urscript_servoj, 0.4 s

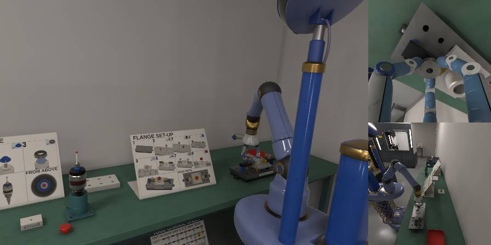R joints 18 37 -16 90 12 54 45, 511 -247 102, 1 1 -100, 12 -99 0, 28, tips 0 -22 145, 19 10 145, -18 13 146. Torso joints 586. Base. Camera -517 850 641, 82 -53 -23, -53 -85 5
servoj([0.3166, 0.6536, -0.2725, 1.5642, 0.2145, 0.9483, 0.7857])
rq_move(205)
set_thumb([0.000, -0.022, 0.145])
set_index([0.019, 0.010, 0.145])
set_middle([-0.018, 0.013, 0.146])
set_torso([0.586])
set_base([0.000, 0.000, 0.0000])

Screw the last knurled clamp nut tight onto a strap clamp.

servoj([0.2037, 0.6748, -0.4342, 1.5706, 0.3302, 0.9613, 1.5300])
rq_move(232)
set_thumb([0.000, 0.008, 0.127])
set_index([-0.019, -0.008, 0.116])
set_middle([0.017, -0.012, 0.117])
